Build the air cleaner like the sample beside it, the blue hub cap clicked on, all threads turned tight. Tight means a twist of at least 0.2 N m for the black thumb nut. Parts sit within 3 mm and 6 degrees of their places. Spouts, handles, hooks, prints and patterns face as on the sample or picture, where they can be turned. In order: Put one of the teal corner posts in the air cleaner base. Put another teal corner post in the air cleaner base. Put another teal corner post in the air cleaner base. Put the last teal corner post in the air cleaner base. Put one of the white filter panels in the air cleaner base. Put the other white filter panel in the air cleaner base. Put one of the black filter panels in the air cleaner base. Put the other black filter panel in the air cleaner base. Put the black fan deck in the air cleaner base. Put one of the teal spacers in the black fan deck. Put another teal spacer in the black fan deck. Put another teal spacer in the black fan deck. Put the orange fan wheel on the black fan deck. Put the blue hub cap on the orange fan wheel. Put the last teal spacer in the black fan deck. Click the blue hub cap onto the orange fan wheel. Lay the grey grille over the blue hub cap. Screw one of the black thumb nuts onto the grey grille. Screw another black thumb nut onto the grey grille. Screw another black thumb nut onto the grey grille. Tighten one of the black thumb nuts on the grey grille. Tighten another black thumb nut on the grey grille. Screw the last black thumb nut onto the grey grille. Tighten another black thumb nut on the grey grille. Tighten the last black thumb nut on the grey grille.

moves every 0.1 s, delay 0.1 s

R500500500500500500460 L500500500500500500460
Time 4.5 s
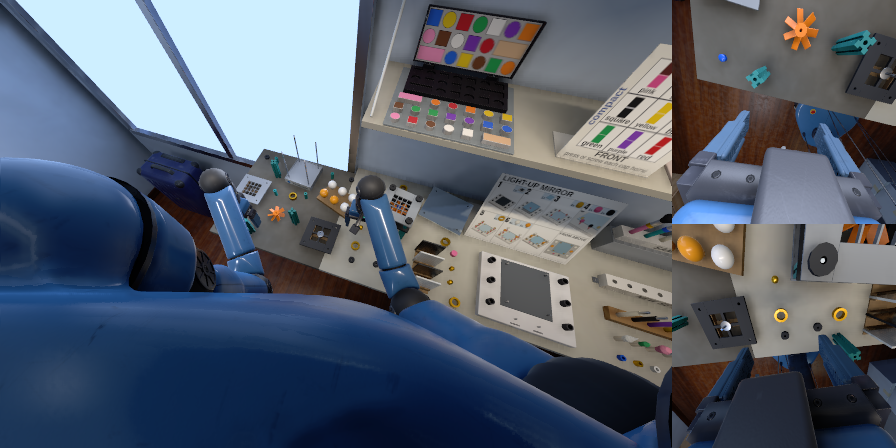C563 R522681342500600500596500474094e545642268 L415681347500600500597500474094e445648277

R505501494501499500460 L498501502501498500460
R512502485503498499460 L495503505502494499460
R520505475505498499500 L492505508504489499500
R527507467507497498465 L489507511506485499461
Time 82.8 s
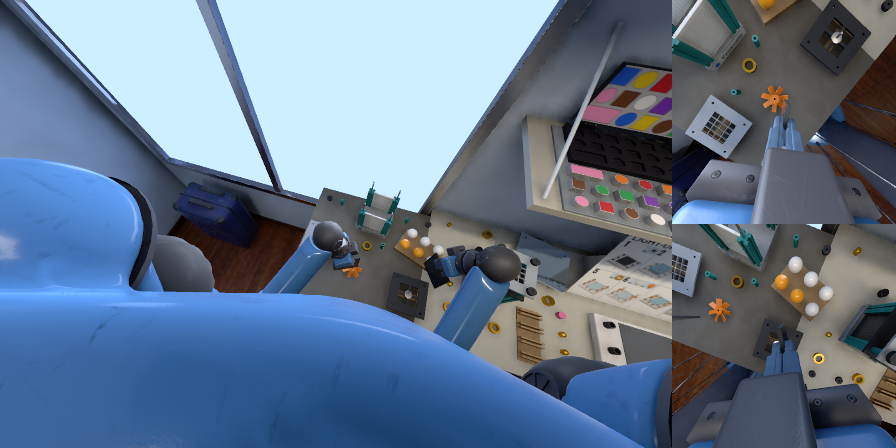C563 R579666303493596528597500524005e551648225 L511679310529596505516500401005e442648252

hold
hold
hold
hold
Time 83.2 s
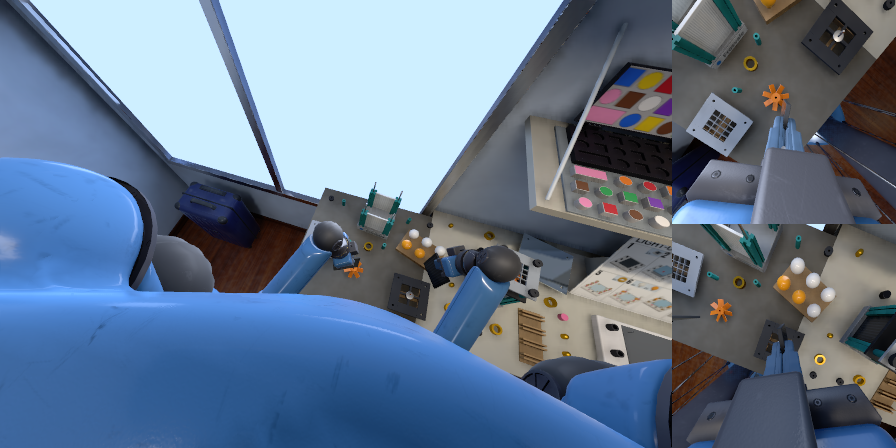C563 R578666303492596528597501524005e549648225 L510679310529596505516500401005e440648253

hold
R498499502 L498499502500499500500
R501502512502502500500 L500495511500496500500
R503504524504505501500 L502491523500492500500
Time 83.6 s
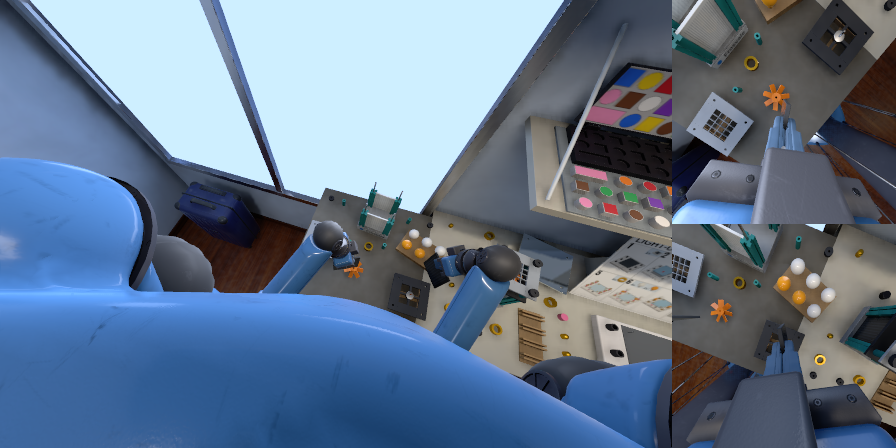C563 R579666306493595529597500523005e551648226 L511678312529596505518500402005e443648254

R501501536505507501500 L504487535500487500500
R496496546506509501500 L505484544500483500500
R491492549506510501500 L504483549500482500500
R488489548506511501500 L503483549500482500500
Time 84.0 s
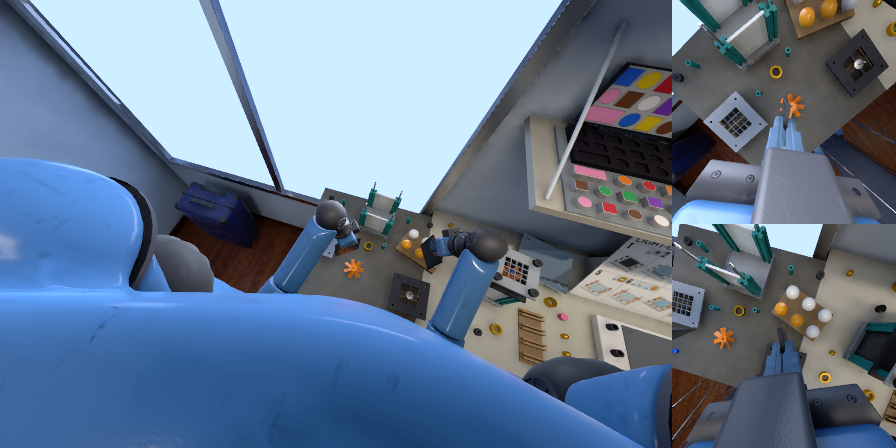C563 R576665324496593537599501510005e555649235 L512672330527596512541500409005e452649265

R487487547504511500500 L502482547500482500500
R487486545502511500500 L502481546501482501500
R488486544500512500500 L503481547501482501500
R489488544499513500500 L503482547500482500500
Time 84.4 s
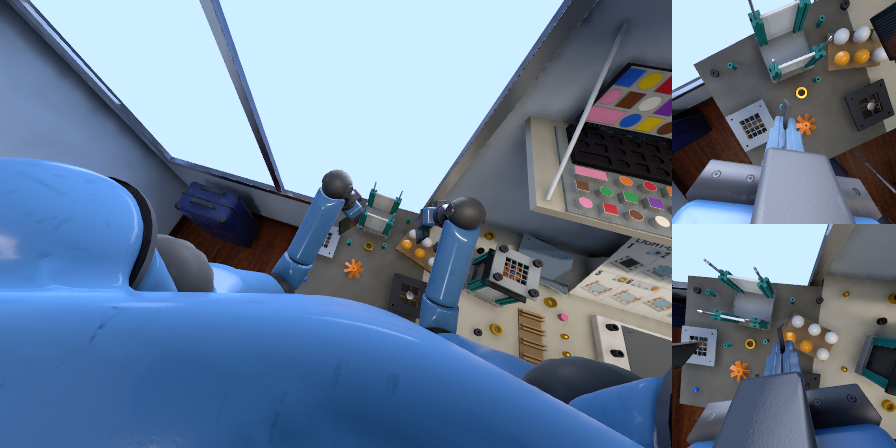C563 R571660344503591540600500492005e558647253 L513664351522596519564500423005e463646281

R488489545497513501500 L503482547500482500500
R488490544495514501500 L503483546501482500500
R486491541494513501500 L502485538501486500500
R485493535495512502500 L501489527501490500500
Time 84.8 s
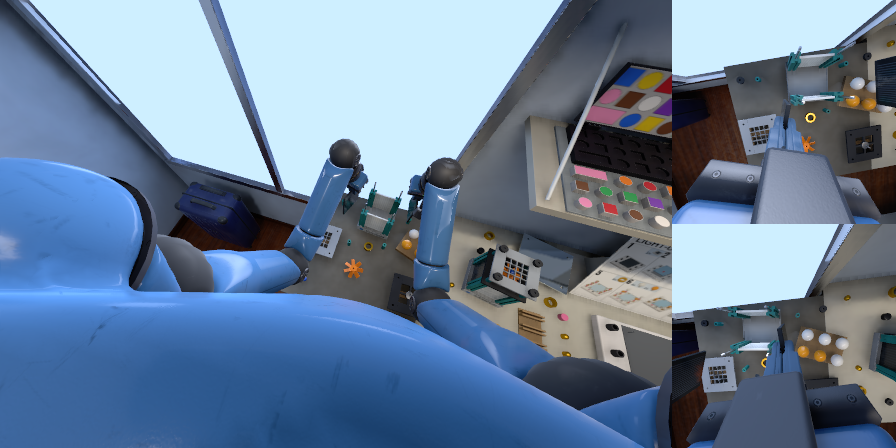C563 R565656363509594532596500472005e556639274 L514657370517596523581500442005e470640296

R486494524496509502500 L500493514501494500500
R488496513497506501500 L500497503
R493498505
R497499501
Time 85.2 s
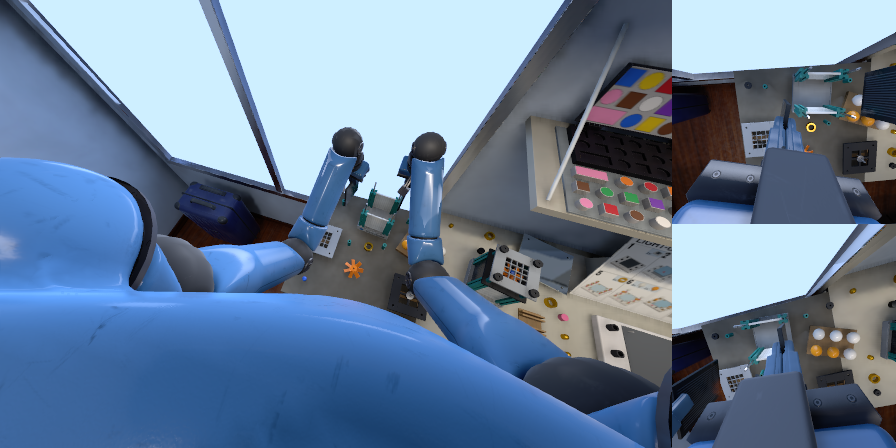C563 R560654371511596527593500462005e554634284 L514655374515596525585501447005e471639299

hold
hold
hold
hold
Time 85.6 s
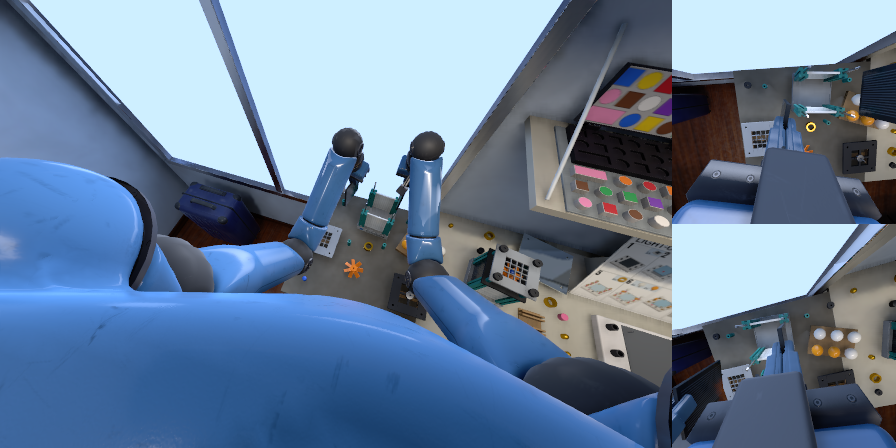C563 R560654371511596527593500462005e554634284 L514655374515596525584501446005e471639299

R500499499
hold
hold
hold
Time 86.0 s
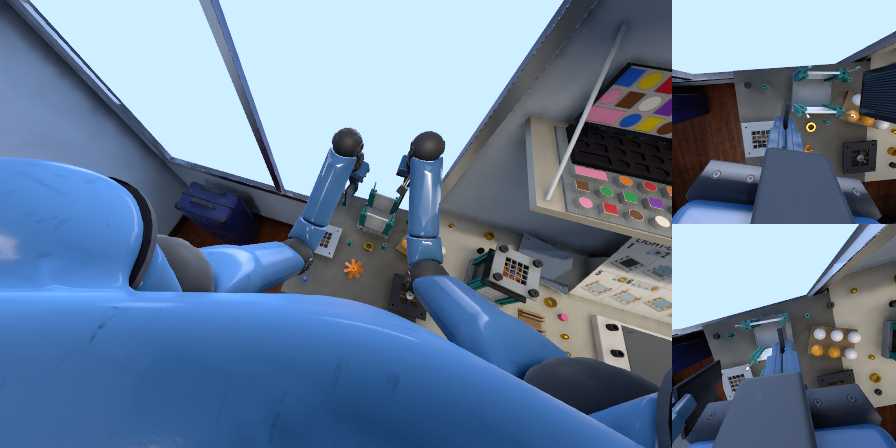C563 R560654371511596527593500462005e554634284 L514655374515596525584501446005e471639299

hold
R499505501500501500500
R499512502
R500525501
R500535500
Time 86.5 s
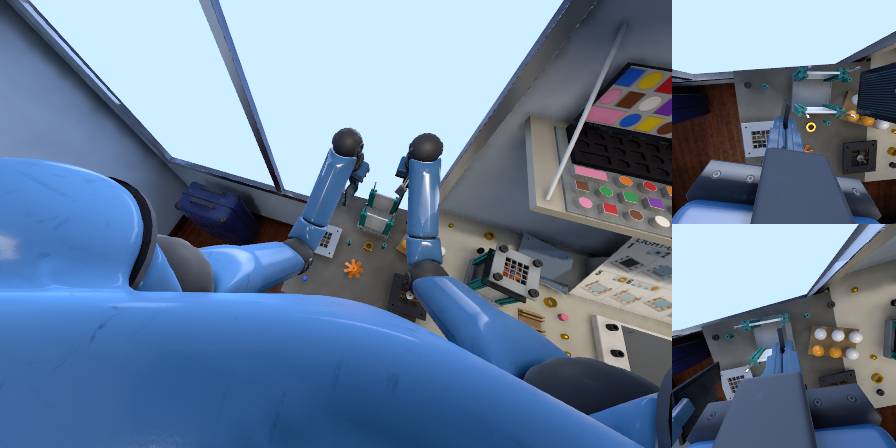C563 R559658372511596527592500462005e554635282 L514655374515596525584501446005e471639299

R500535500 L501500499
R500528499
R500516500
R500508500
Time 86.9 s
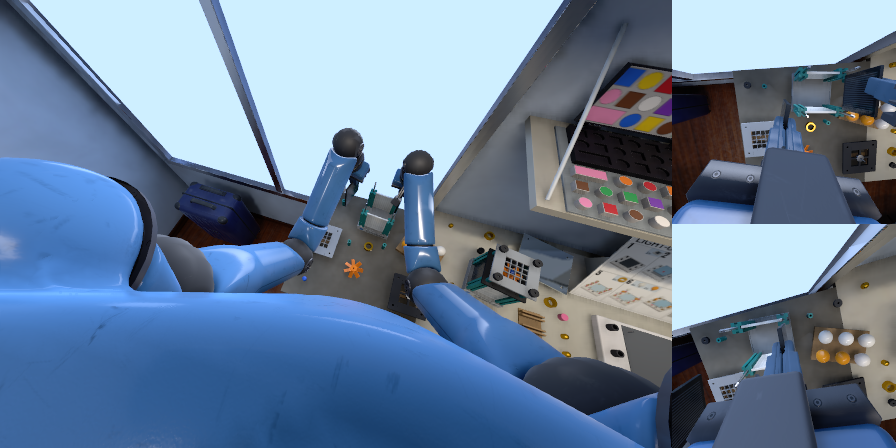C563 R559672371511596527592500462005e554637279 L514655374515596525584501446005e471639299

R499505500
R500504499
hold
R500500500 L500499500
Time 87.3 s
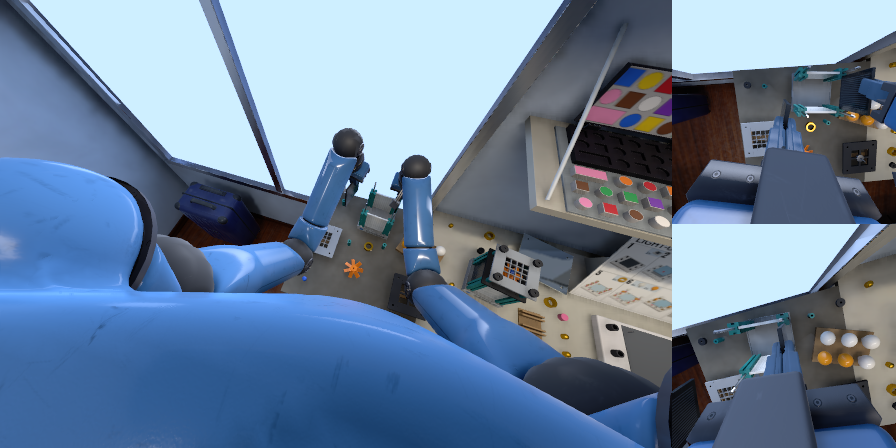C563 R560674371511596527592500462005e554638278 L514655374515596525584501446005e471639298

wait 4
R500499499
R501499499
hold
hold
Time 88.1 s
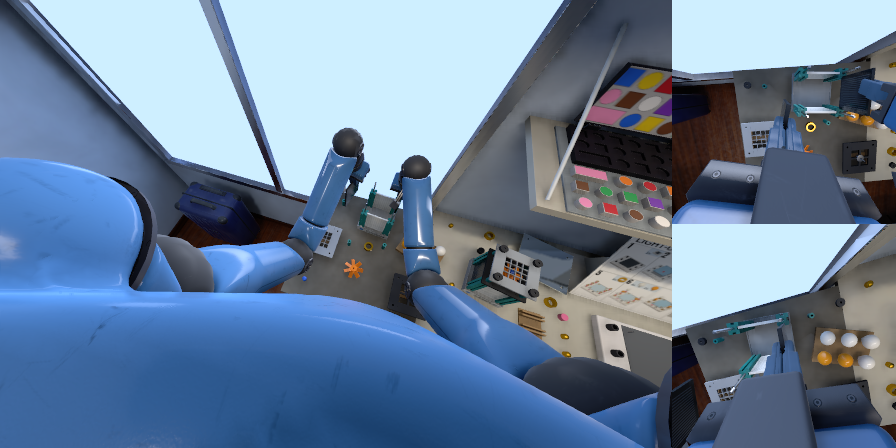C563 R560674371511596527592500462005e554638278 L514655374515596525584501446005e471639299

hold
R500507500
R500516500
R499525499
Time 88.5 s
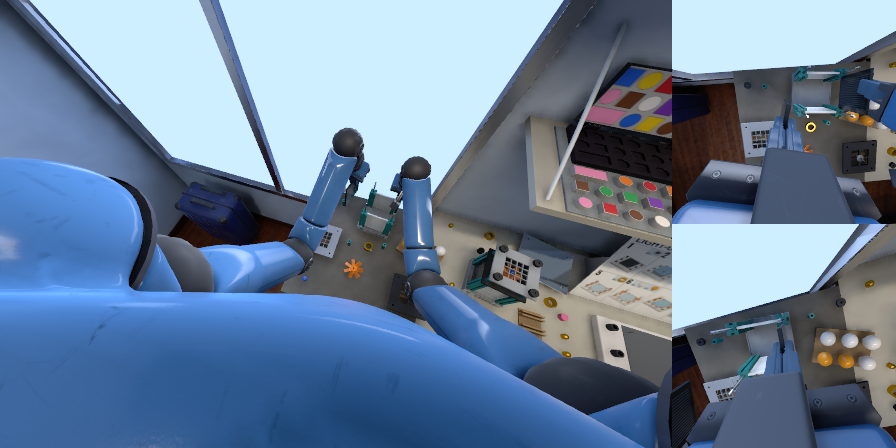C563 R560678371511596527592500462005e554638277 L514655374515596525584501446005e471639299

R499531500
R500534500
R500534499
R500530499
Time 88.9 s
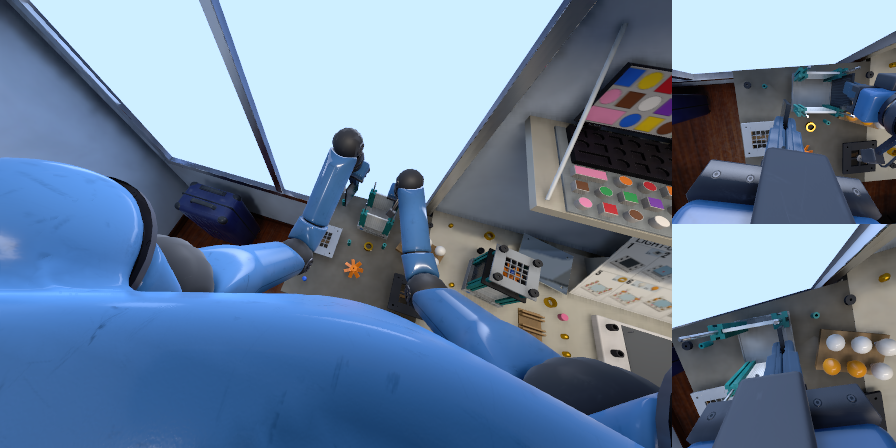C563 R560693371511596527592500462005e554639276 L514655374515596525584501446005e471639299

R500525500
R500516500
R500509500
hold
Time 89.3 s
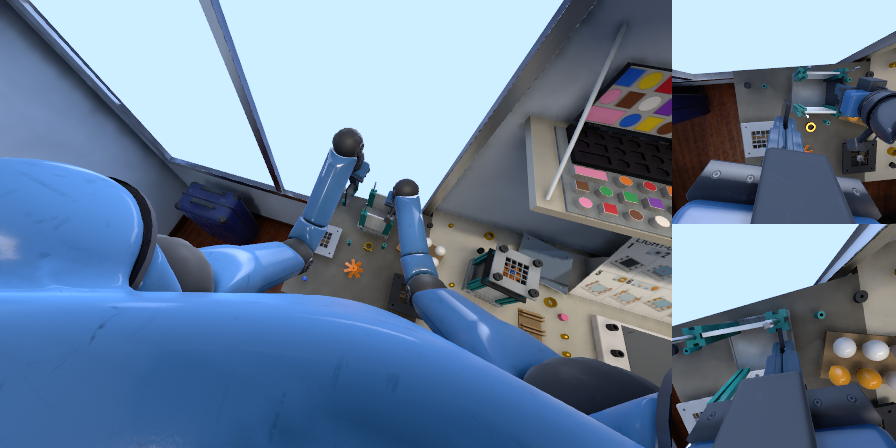C563 R560701371511596527592500462005e554639276 L514655374515596525584501446005e471639299

hold
hold
R500500499500500501516
hold
hold
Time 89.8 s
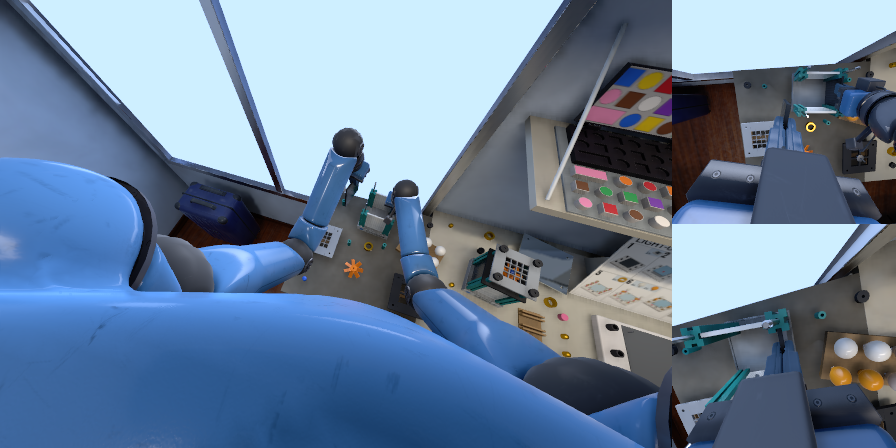C563 R560701371510596527592501462005e554639275 L514655374515596525584501446005e471639299

hold
hold
hold
hold
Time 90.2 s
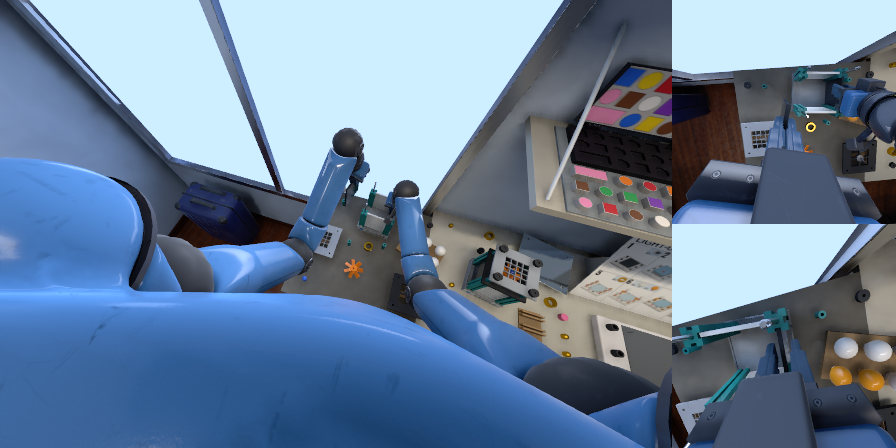C563 R560701371510596527592501462021e554639276 L514655374515596525584501446005e471639299

hold
R500488500 L508496503500498499500
R501477498 L517491507500496499500
R509473491499500500500 L526488510500494500500
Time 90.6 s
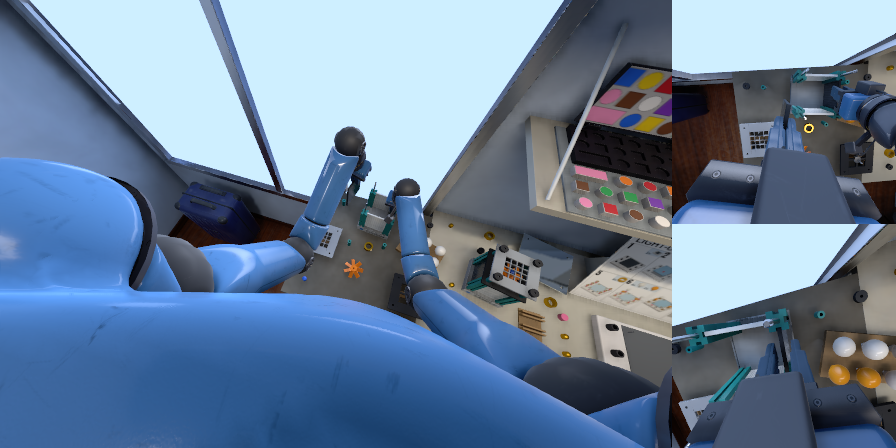C563 R560696371510596527592501462021e555639275 L518654375515595525586500449005e474637301

R519478481 L532488512500492500500
R524489469498499501500 L533493513500492500500
R524500458497498501500 L530499511500493500500
R519508452496499501500 L519506507500495500500
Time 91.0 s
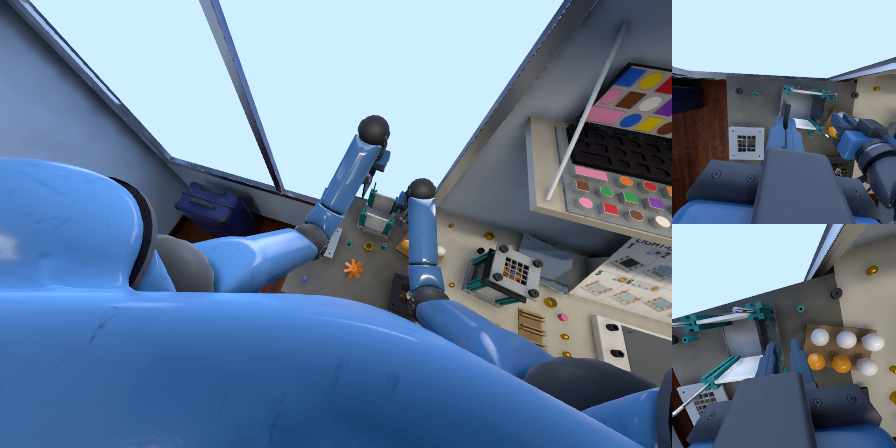C563 R569690358509597525593501463021e557643265 L531651381512596526591500459005e483630307

R512513450495499502500 L508510503500497500500
R505516449494499502500 L501507501
R500517449493499502500
R496517450493499503500 L499500500
